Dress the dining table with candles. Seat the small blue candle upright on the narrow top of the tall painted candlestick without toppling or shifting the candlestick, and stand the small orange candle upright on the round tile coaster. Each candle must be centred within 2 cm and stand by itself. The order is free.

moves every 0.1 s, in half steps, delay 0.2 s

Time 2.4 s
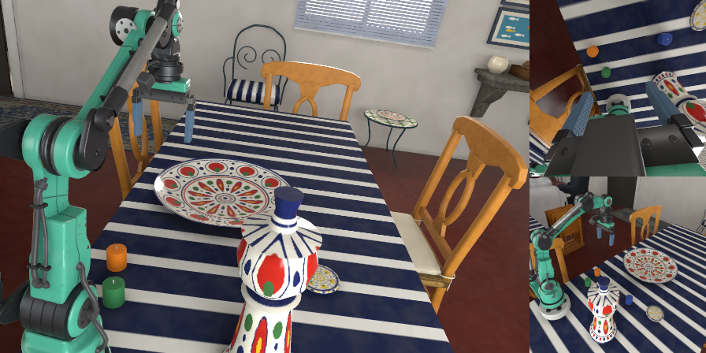C526 R464571418500600500600500497076

hold
R497504501502502501500
R493512501504506500500
R484526502509512499500
R477542503513520499500
R472552504519526497500
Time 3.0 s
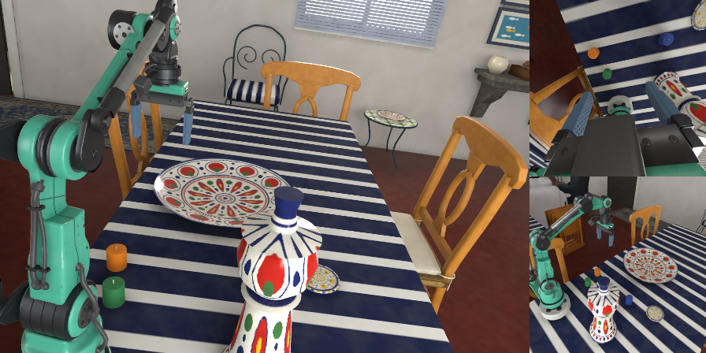C526 R462574419500600504600500492076

R470556505519528495500
R468558504519528495500
R468558504519530495500
R470558505520530493500
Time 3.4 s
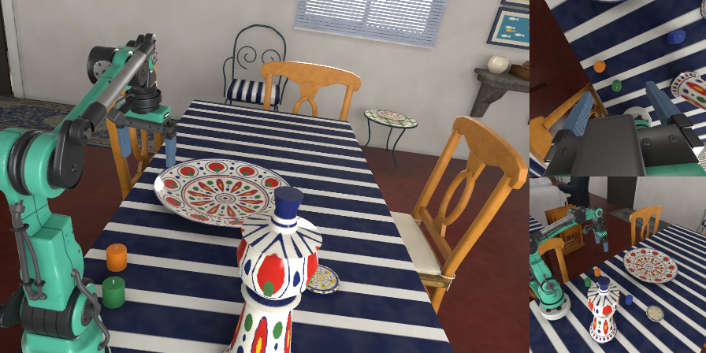C526 R457585420505599515597499474076

R470556505518528493500
R471558503518530493500
R471556503517530492500
R471558503517530490500
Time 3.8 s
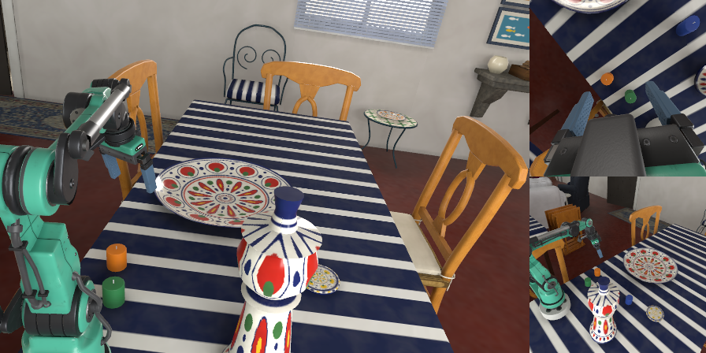C526 R450598421515595528588500453076

R471558503516528487500
R473558502514528487500
R473556502514530487500
R471558501514530487500
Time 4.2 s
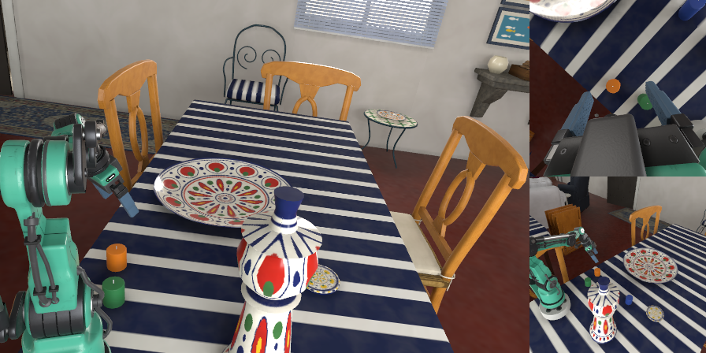C526 R444611421530589535576499435076

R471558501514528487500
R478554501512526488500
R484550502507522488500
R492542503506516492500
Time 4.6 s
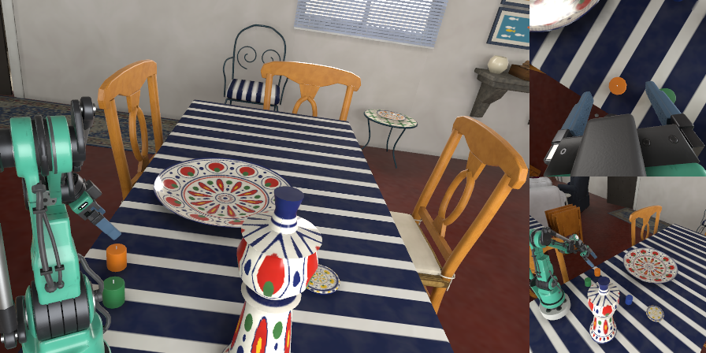C526 R438623422547581536560500420076

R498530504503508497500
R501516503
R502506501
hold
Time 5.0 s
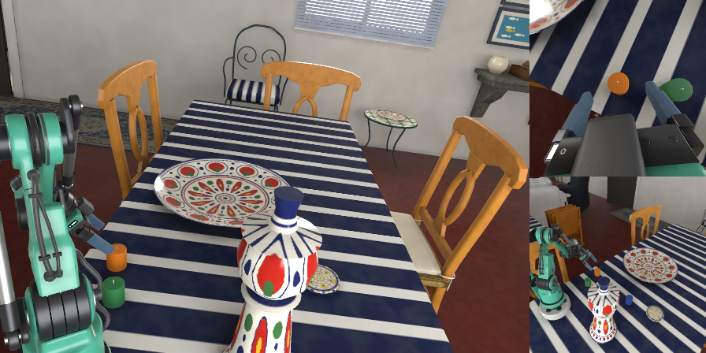C526 R436631422555577534552501414076

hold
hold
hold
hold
